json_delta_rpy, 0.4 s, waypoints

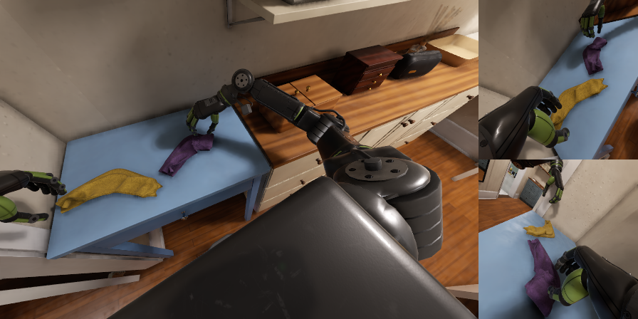R 497 -135 205, 8 31 -95, 22 92 32, 35, tips 15 22 125, 21 72 125, 4 72 125, -13 72 121, -28 75 109. L 403 267 284, 0 1 -100, -84 54 0, 41, tips 15 -19 124, 21 -75 125, 4 -74 125, -13 -75 122, -28 -77 109. Base. Camera 82 -36 640, 46 -29 -84, -53 -85 0

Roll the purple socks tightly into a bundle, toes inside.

{"right": {"position": {"x": -11.6, "y": -22.3, "z": -22.0}, "rotation": {"roll": 9.8, "pitch": -2.2, "yaw": -14.3}, "grip": 0.44, "thumb": {"thumb_x": 0.1, "thumb_y": -3.9, "thumb_z": 0.0}, "index": {"index_x": 0.0, "index_y": 3.4, "index_z": -0.1}, "middle": {"middle_x": 0.0, "middle_y": 3.4, "middle_z": 0.0}, "ring": {"ring_x": 0.0, "ring_y": 3.4, "ring_z": -0.1}, "little": {"little_x": 0.1, "little_y": 3.3, "little_z": -0.1}}, "left": {"position": {"x": -1.0, "y": -1.1, "z": 0.8}, "rotation": {"roll": 0.1, "pitch": -0.1, "yaw": 0.0}, "thumb": {"thumb_x": -0.2, "thumb_y": 0.7, "thumb_z": -0.2}, "index": {"index_x": -0.3, "index_y": 0.1, "index_z": -0.1}, "middle": {"middle_x": 0.2, "middle_y": -0.1, "middle_z": 0.0}, "ring": {"ring_x": 0.0, "ring_y": -0.1, "ring_z": 0.0}}}
